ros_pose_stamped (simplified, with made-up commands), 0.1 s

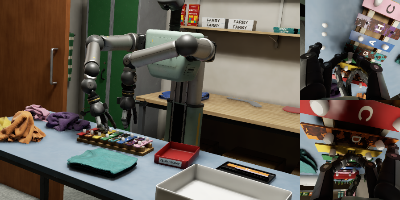R 567 45 860, -20 37 -91, -87 -49 -1, 0, tips 0 -6 141, 23 94 136, 0 4 144, -23 78 145. L 489 108 896, -4 -2 -100, 88 47 -4, 8, tips 0 14 144, 23 -76 146, 0 -11 146, -23 -80 144. Base. Camera 1764 1395 1380, -73 -66 -19, -68 73 8
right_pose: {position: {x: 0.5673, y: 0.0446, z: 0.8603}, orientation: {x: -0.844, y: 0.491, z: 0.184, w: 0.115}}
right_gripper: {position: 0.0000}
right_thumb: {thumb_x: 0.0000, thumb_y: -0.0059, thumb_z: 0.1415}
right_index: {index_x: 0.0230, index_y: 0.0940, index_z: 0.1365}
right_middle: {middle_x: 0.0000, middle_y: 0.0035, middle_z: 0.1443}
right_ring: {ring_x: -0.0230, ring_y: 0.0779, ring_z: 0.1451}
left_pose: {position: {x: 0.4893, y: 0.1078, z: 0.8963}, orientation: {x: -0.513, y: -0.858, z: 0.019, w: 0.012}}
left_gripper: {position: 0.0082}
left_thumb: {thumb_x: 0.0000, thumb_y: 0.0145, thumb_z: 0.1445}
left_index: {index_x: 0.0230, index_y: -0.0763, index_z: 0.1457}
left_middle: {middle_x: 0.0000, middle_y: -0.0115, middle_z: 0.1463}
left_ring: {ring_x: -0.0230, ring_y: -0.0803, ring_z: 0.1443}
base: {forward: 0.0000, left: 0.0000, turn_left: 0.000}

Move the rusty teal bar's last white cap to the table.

right_pose: {position: {x: 0.5618, y: 0.0421, z: 0.8421}, orientation: {x: -0.843, y: 0.493, z: 0.185, w: 0.109}}
right_thumb: {thumb_x: 0.0000, thumb_y: 0.0280, thumb_z: 0.1155}
right_index: {index_x: 0.0230, index_y: 0.0893, index_z: 0.1397}
right_middle: {middle_x: 0.0000, middle_y: -0.0475, middle_z: 0.0924}
right_ring: {ring_x: -0.0230, ring_y: 0.0787, ring_z: 0.1446}
left_pose: {position: {x: 0.4459, y: 0.0865, z: 0.9006}, orientation: {x: -0.551, y: -0.834, z: 0.019, w: 0.013}}
left_gripper: {position: 0.0000}
left_thumb: {thumb_x: 0.0000, thumb_y: 0.0089, thumb_z: 0.1425}
left_index: {index_x: 0.0230, index_y: -0.0763, index_z: 0.1458}
left_middle: {middle_x: 0.0000, middle_y: -0.0005, middle_z: 0.1418}
left_ring: {ring_x: -0.0230, ring_y: -0.0778, ring_z: 0.1454}
base: {forward: 0.0000, left: -0.0001, turn_left: 0.000}
